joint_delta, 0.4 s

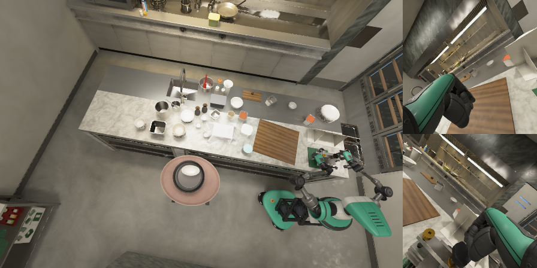R joints 83 62 -69 121 44 -65 57, 541 -167 311, 43 6 -90, 89 12 43, 0, tips 24 43 80, 18 46 124, 6 44 74, -10 40 66, -22 39 60. L joints 112 43 -98 123 43 -86 91, 506 94 310, 43 6 -90, -89 -12 -43, 0, tips 21 -44 80, 17 -47 124, 6 -44 74, -10 -40 66, -22 -38 59. Torso joints 379. Base. Camera 44 1309 1925, 37 -4 -93, 3 -100 5

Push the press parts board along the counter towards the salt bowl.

R498509501502503506498500t499501500i498503500m500500500r500500500l500500500 L501491501498501495502500t500500500i500498500m500500500r500500500l500500501 B510559474
